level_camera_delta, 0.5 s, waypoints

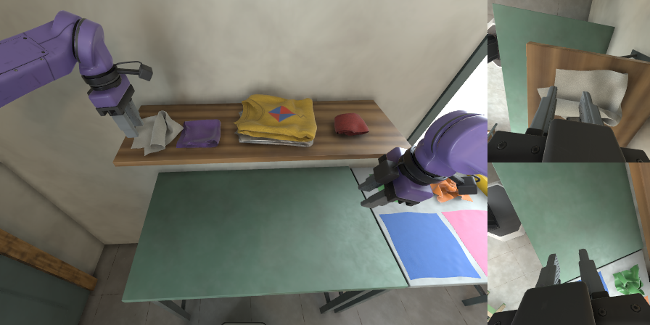R 282 406 267, -18 96 20, 14 -17 97, 30. L -285 349 439, 8 100 3, -3 -3 100, 34. Base. Head 0 48. Camera 753, 0 74 67, 100 0 0

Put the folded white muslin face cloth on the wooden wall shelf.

R500500500 L495540491500501502500 B500500500
